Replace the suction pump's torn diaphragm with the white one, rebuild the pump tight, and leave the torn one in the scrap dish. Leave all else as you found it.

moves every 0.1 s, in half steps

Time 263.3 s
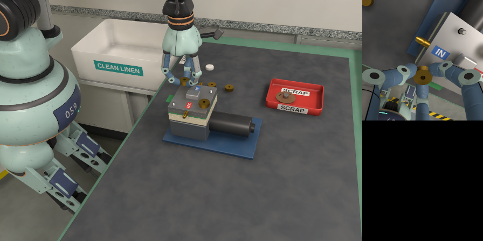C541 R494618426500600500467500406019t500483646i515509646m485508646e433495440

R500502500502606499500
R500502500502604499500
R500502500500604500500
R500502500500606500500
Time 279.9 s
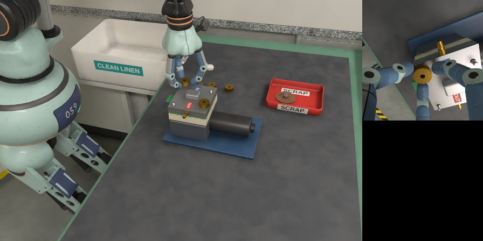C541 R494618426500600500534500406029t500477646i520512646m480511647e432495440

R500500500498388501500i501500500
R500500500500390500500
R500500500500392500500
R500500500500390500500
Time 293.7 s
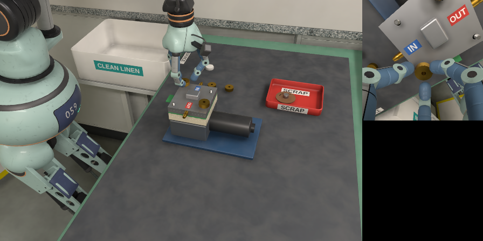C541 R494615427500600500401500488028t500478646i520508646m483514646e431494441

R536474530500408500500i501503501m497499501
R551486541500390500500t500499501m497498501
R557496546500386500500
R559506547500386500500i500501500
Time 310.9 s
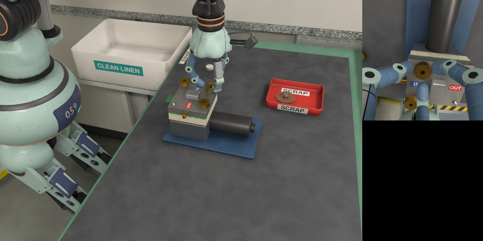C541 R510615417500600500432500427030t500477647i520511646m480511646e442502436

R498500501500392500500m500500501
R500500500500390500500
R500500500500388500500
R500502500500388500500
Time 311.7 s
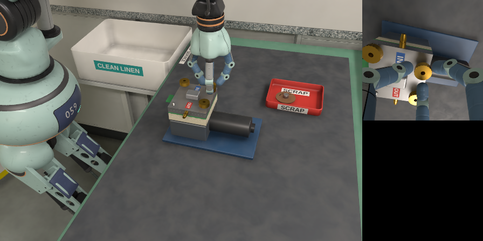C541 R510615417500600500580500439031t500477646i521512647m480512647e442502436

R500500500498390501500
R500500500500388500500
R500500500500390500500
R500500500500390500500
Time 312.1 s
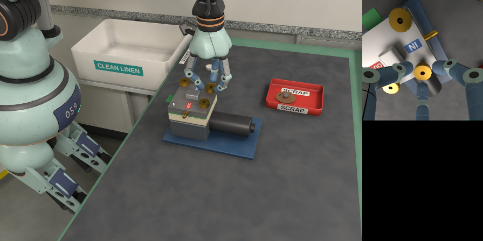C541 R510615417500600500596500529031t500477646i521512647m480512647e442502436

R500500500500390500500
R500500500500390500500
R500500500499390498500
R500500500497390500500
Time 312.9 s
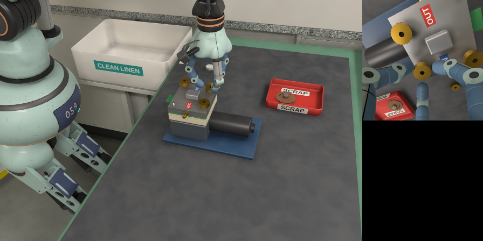C541 R510615417500600500472500596031t500477646i521512647m480512647e442502436

R500508500500390500500
R500514500499400498500
R500510500499436498500
R500504500500478500500
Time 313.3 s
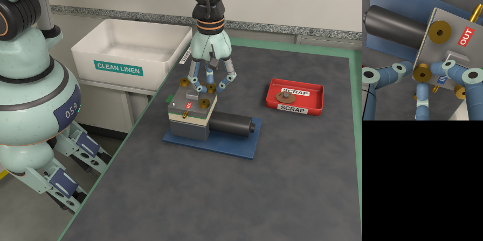C541 R510617417500600500412500548029t500477646i519510646m480512647e443503436

hold
R500500500500500500500i502502502
Rt500504500i498499501m505497499
R499502498500502500500i497499501m505497500
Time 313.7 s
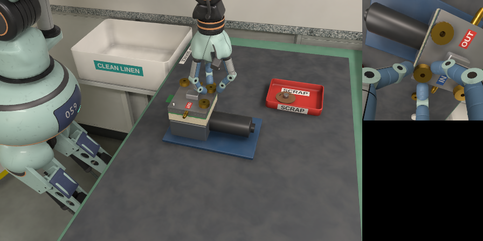C541 R510617417500600500411500546028t500477646i519510647m481511647e443503436

Rt500504500i495498500m505497500
R500500500500504500500t500504500i495498500m504498500
R500500500500512500500t500499501i497499500m500500499
R500500500500550500500t500505498i492496496m509495496
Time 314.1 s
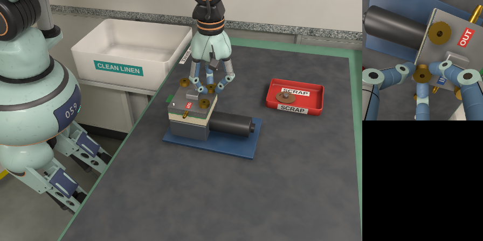C541 R510617417500600500413500550022t500480647i517508647m484510647e443503436

R500500500500590500500t500510495i486493492m514491492
R501500502500606500500t500512494i485495492m515489491
R501500502500610500500i485498493
R500500500502610499500i484496492m514488491
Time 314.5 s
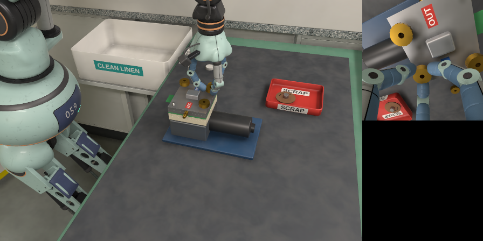C541 R510617417500600500480500598019t500482646i516507646m485509646e443503436

R500500500502610499500t500512494i482494491m516487490
R500500500500610500500t500514493i480493489m519487488
R500500500500612500500i480492489m520486488
R500498500500610500500t500514493
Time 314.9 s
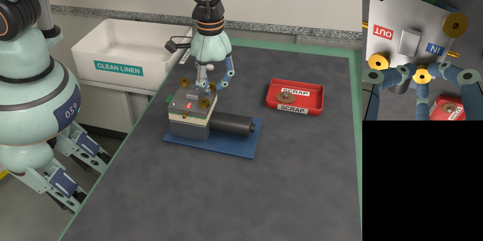C541 R510617417500600500559500580019t500482646i515507646m484509646e443503436

R500498500501608502500
R500500500503610500500
R500500500502612499500
R499498498500610500500
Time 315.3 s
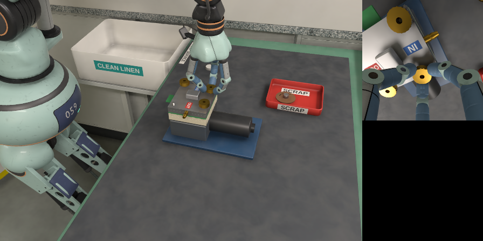C541 R510617417500600500600500510019t500482646i515508646m484509647e443503436

R499498498500610500500
R499500498500608500500
R499500498500612500500
R499498498503612500500
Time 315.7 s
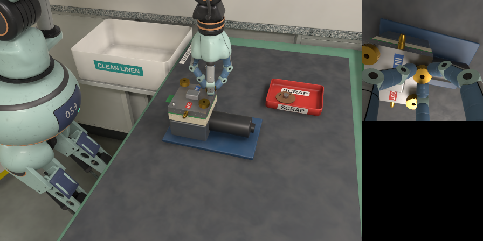C541 R511618417500600499575500433019t500482646i515508646m484509647e443503436

R497498500503612500500
R497500500500608500500
R498500501500608500500
R498498501500610500500
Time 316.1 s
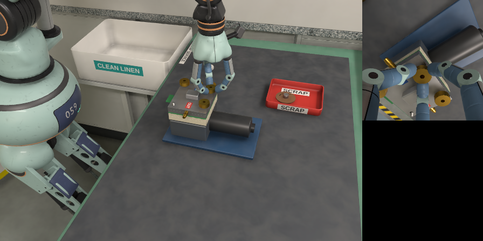C541 R510618417500600500501500400019t500482646i515508646m485509647e443503436

R498498501500612500500
R498500501502610499500
R498500501502610499500i478494488m516482488
R498498501502612499500
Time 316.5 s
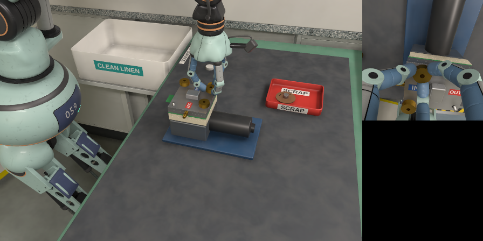C541 R510618417500600500427500432019t500482646i515507646m485509647e443503436

R498500501500612500500
R500500503500612500500m519486487
R500500503500602500500
R500498503500562500500
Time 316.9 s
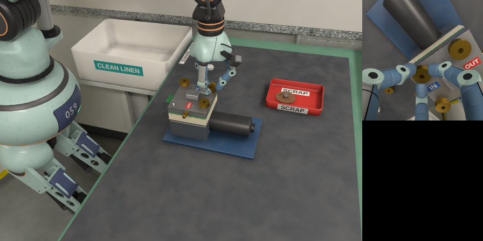C541 R510618417500600500400500502019t500482646i514508646m484507647e443503436

R501498502500522500500
Ri481492489m520487487
hold
Rt500511495i485494492m516490491
R500494503500496500500t500504499i495498498m505496498
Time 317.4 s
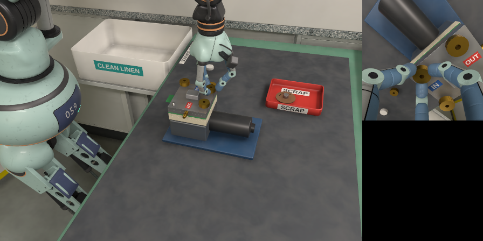C541 R510618417499600500400499506019t500482646i514508646m484508647e443503436

R500490503500486500500t500499500i501501500m499500500
R501488502500450500500t500497500i502502500m497501500
R501488502499410498500t500497499i502502499m497502499
R500494500500392500500
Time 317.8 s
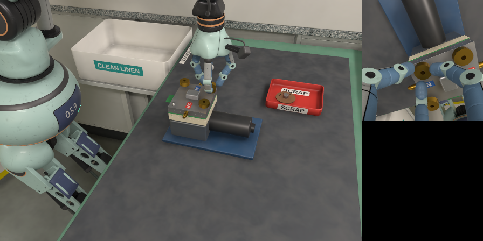C541 R510615417500600500408500460025t500478646i517510646m481509647e442502436

R500498500500392500500t500499500i503501500m497502500
R500500500500392500500m498502500
R500500500500390500500t500499501i503501501m499502500
R500500500500390500500
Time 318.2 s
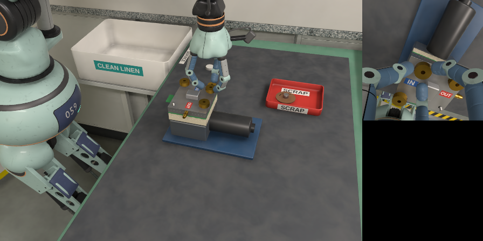C541 R510615417500600500467500405030t500477646i519511646m479511646e442502436

R500500500500388500500
R500500500500390500500
R500500500498390501500
R499500498498390501500
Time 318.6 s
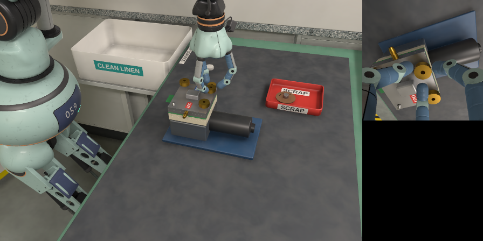C541 R510615417500600500548500413031t500477647i520512647m479512646e442502436

R500500500500388500500
R500500500500390500500
R500500500500390500500
R500500500500392500500
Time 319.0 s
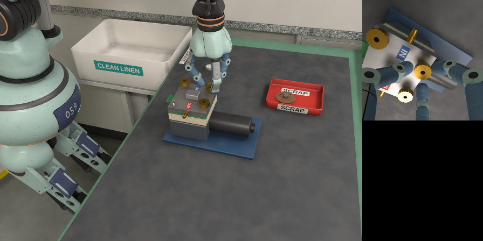C541 R510615417500600500597500477031t500477647i520512647m479512646e442502436

R500500500500390500500
R500500500500390500500
R500500500498390501500
R500500500497388500500
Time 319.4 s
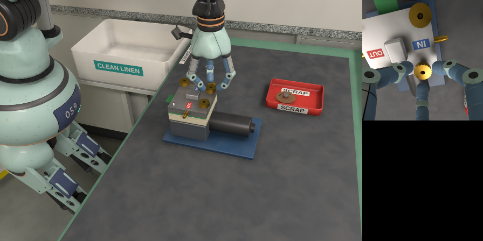C541 R510615417500600500582500557031t500477647i520512647m479512646e442502436

R500500500500390500500
R500500500500390500500
R500500500500390500500
R500500500500390500500
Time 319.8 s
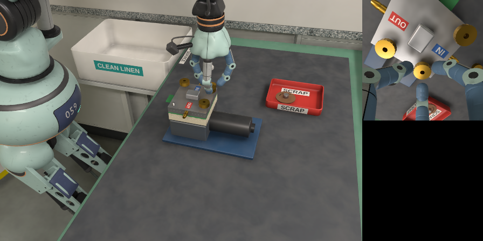C541 R510615417500600500513500599031t500477647i520512647m479512646e442502436

R500500500500390500500
R500500500499390498500
R500502500499388498500
R500508500498390501500
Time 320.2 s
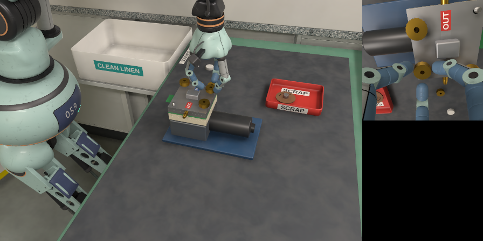C541 R510615417500600500444500583031t500477647i520512647m479512646e442502436

R500516500498398501500
R500512500500436500500
hold
Ri503502501
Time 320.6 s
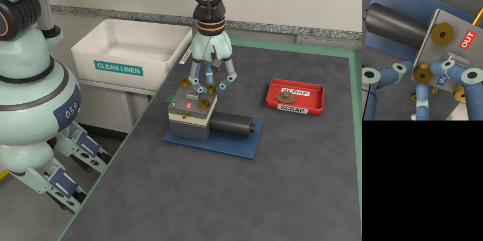C541 R510617417500600500411500546029t500477647i519510646m479512646e443503436

hold
Rt500505500i497499501m504498500
hold
R500500500500502500500t500505500i496499500m504498500
R500500500500504500500t500501500i495498500m504498500
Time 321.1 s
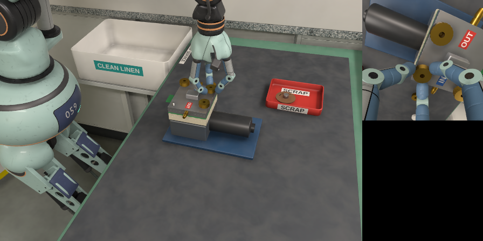C541 R510617417500600500412500547023t500481647i517509647m482510647e443503436

R500500500500512500500i499500500m504498500
R500500500500550500500t500504498i496498498m504498498
R500502500500588500500t500511495i488494493m511494494
R501502502500606500500t500513494i484495491m514490491
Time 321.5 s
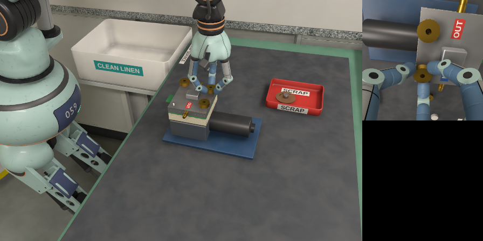C541 R510617417500600500434500575020t500482646i517505646m485511647e443503436

R500502503500612500500t500514494i482497492m514487491
R500500500502610499500t500515493i480494490m515487490
R500500500502612499500t500516493i479493489m517486489
R501500502500610500500
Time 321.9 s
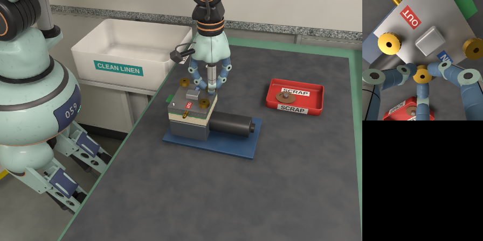C541 R510618417500600500511500599019t500483646i515507646m484510646e443503436

R501500502500610500500m518486488
R501500502500610500500t500516492
R500500500500612500500
R502500499502612499500
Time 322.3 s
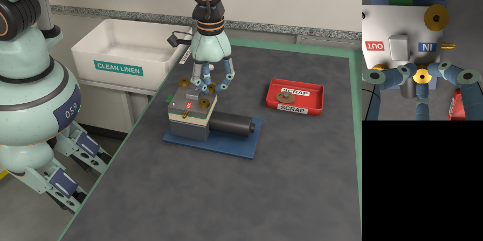C541 R510618417500600500574500567019t500483646i515508646m484509646e443503436

R502500499502610499500
R502500499502608499500
R500500500500610500500
R499500498500610500500
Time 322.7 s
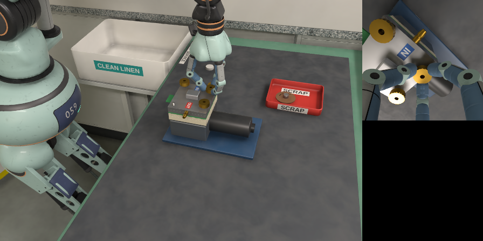C541 R510618417500600500598500479019t500483646i515508646m484509646e443503436

R499500498502610499500
R499500498502610499500
R499500498501610502500
R499500498501610502500
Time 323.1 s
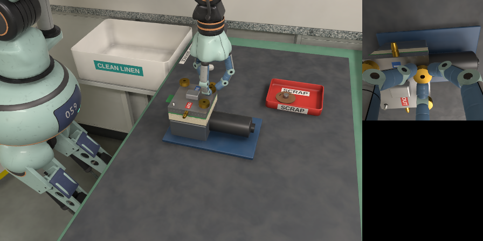C541 R510618417500600500551500414019t500483646i515508646m484509646e443503436

R499500498500610500500
R497500500500612500500
R497500500500610500500
R497500500500612500500
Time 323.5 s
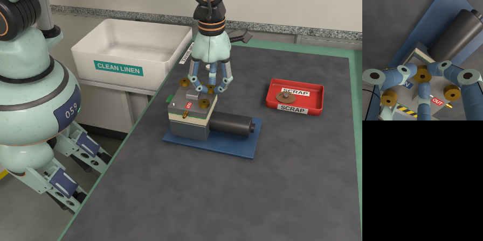C541 R510618417499600500470500405019t500483646i516507646m486511645e443503436

R498502501502610499500i478494489m515483489
R498500501502610499500
R498500501500610500500
R498500501500610500500m518486488
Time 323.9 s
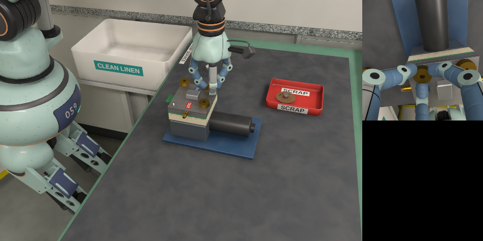C541 R511618417500600500409500458019t500483646i514509646m484508646e443503435

R497500503500602500500
R497500503500564500500
R500500503500522500500
R500500503500504500500i481492489m519488488
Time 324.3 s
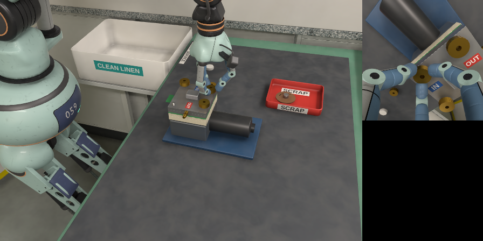C541 R510618417500600500400500505019t500483646i514509646m483508646e443503436

hold
hold
R500494503501496502500t500512495i485493493m515490492
R500490503501488502500t500504499i495498498m505496498
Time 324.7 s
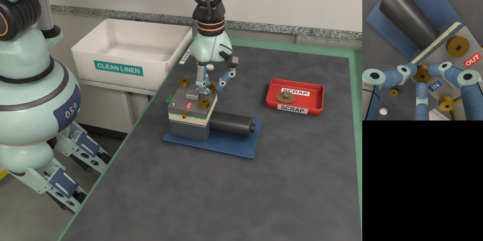C541 R510617417500600500400500506019t500483646i514509646m483508646e443503435

R500488503500452500500t500499500i501501500m499500500
R500486503499414498500t500497500i502501500m498502500
R498488501499398498500t500496499i503501499m497503499
R498498501500394500500i504501500m498502500
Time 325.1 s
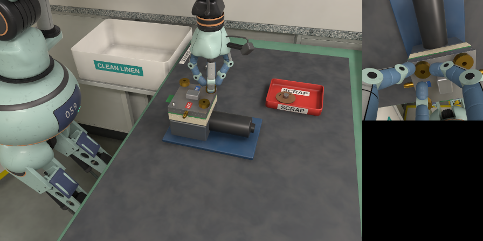C541 R510615417500600500417500445025t500479646i517510646m481510646e442502436

R500502500498394501500t500497500m498501500
R500500500498396501500i503501500m499501500
R500500500500396500500
R500500500500394500500
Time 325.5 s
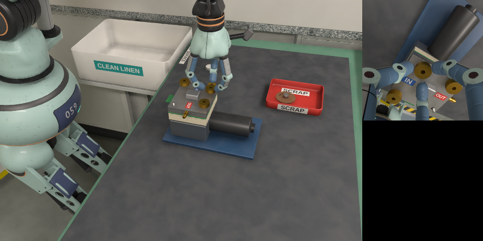C541 R510615417500600500481500402030t500477646i520511646m480511646e442502436

R500500500500394500500
R500500500500396500500
R500500500500394500500
R500500500498392501500
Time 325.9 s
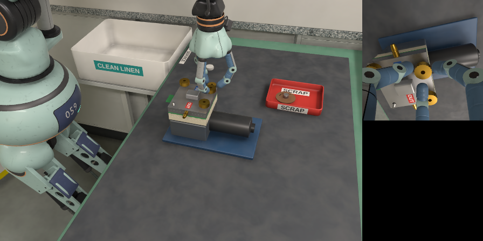C541 R510615417500600500548500412030t500477646i520512646m480511646e442502436

R500500500498394501500
R500500500500396500500
R500500500500394500500
R500500500500394500500
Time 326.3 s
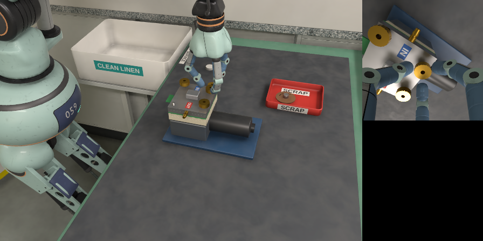C541 R510615417500600500599500483030t500477646i520512646m480511646e442502436

R500500500500396500500
R500500500500394500500
R500500500498396501500
R500500500497394500500
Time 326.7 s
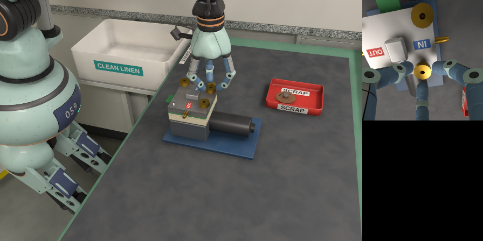C541 R510615417500600500586500551030t500477646i520512646m480511646e442502436

R500500500500396500500
R500500500500396500500
R500500500500396500500
R500500500500396500500
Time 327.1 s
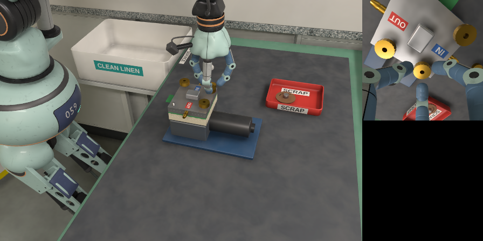C541 R510615417500600500514500599030t500477646i520512646m480511646e442502436

R500500500500396500500
R500502500497396500500
R500510500497394500500
R500518500500402500500
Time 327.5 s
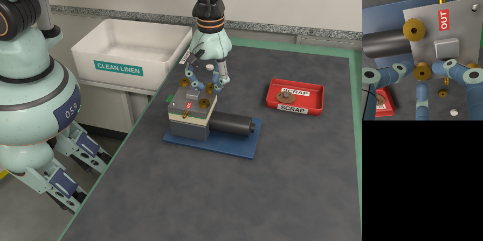C541 R510617417500600500440500580030t500477646i520512646m480511646e443502436

R500514500500440500500
Ri502499501
hold
R500502497500500500500i505498502
Ri506497502
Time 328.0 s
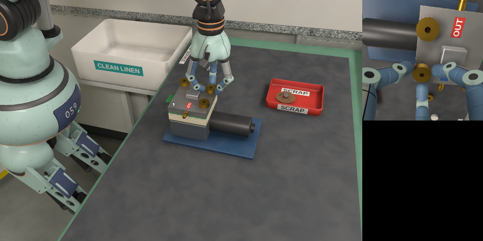C541 R510618418500600500427500568029t500477646i516513645m480511646e443503436

Rt500505500i501495501m504498500
Ri500495501
R500502497502502499500i499495501
R500502497502504499500t500499500i503498501m504498501
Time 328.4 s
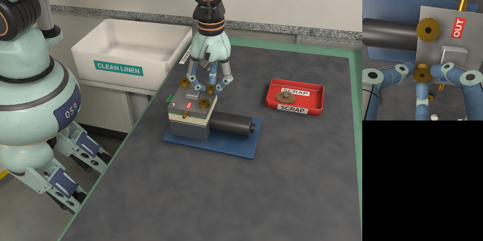C541 R510618417500600500427500568023t500480647i515512646m482510646e443503436

R500502497500514500500
R500502500500548500500m502499500
R500502500500586500500t500509497i493493496m509495495
R500500497500604500500t500516493i482489490m517490489
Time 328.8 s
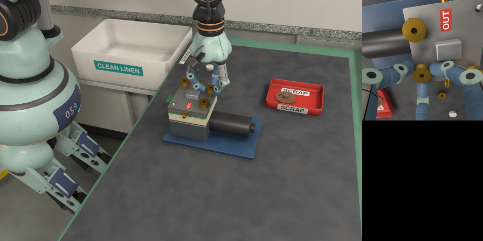C541 R510618417500600500454500589022t500480647i516509646m485510647e443503436

R500500497500606500500t500521490i476486485m523486484
R500500500500604500500m522485484
R500498500500606500500t500518491
R500498500500606500500m521485485
